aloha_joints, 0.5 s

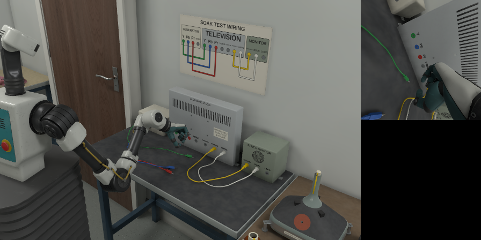R joints 22 22 108 -6 -83 -10, 523 -429 869, 3 -53 -85, 100 -1 4, 10, tips 17 29 106, 18 65 108, 6 43 74, -10 40 66, -22 39 59. Torso joints 272. Base. Camera -752 -1034 1703, 81 39 -44, 44 -90 0
[0.385, 0.380, 1.877, -0.098, -1.451, -0.173, 0.10, 0.017, 0.029, 0.106, 0.018, 0.065, 0.108, 0.006, 0.043, 0.074, -0.010, 0.040, 0.066, -0.022, 0.039, 0.059, 0.272, 0.000, 0.000, 0.000]

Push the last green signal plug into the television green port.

[0.410, 0.350, 1.754, -0.124, -1.351, -0.178, 0.10, 0.018, 0.029, 0.107, 0.018, 0.065, 0.108, 0.007, 0.044, 0.074, -0.010, 0.040, 0.066, -0.022, 0.039, 0.059, 0.272, 0.000, 0.000, 0.000]
